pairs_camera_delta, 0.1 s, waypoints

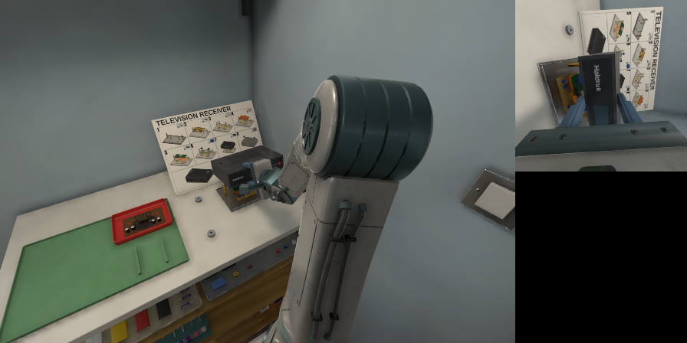R -29 9 767, -48 -13 87, -22 -94 -26, 55. Base. Camera 1484, 0 -79 -61

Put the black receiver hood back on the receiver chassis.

position x=-3 y=+8 z=+17 rotation rx=+9.0 ry=-3.0 rz=+4.0 grip=-10 | base forward=+1 left=+0 turn_left=+0.0
